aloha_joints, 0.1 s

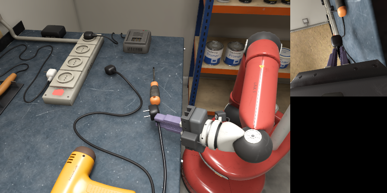R joints -3 6 28 96 -79 96 13, 512 2 919, 38 -90 -21, -8 19 -98, 11. Torso joints 189. Camera 771 291 1386, -42 -58 -70, -80 61 -2
[-0.055, 0.098, 0.486, 1.684, -1.382, 1.669, 0.226, 0.10, 0.189]

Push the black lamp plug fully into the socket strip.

[-0.016, 0.049, 0.463, 1.693, -1.363, 1.576, 0.094, 0.00, 0.189]
